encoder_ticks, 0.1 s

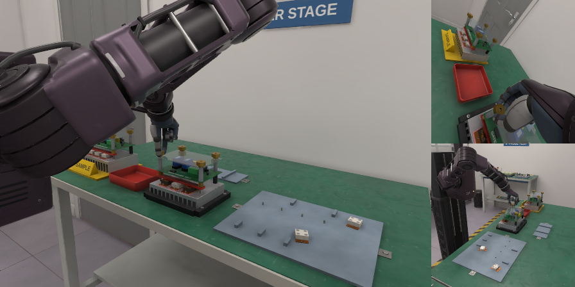R joints 123 20 -122 121 67 -44 79, 441 45 124, 0 -1 -100, 82 57 -1, 14, tips 14 26 104, 20 54 105, 5 52 104, -8 33 50, -18 33 45. Torso joints 565. Base. Camera -59 -476 324, 80 55 -24, 57 -82 2
3450,2279,662,3427,2812,1549,2952,14,14,26,104,20,54,105,5,52,104,-8,33,50,-18,33,45,565,0,0,2048

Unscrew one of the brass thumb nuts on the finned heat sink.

3454,2312,623,3378,2995,1726,2540,0,14,44,98,18,43,102,5,44,101,-8,34,48,-17,33,44,565,0,0,2048
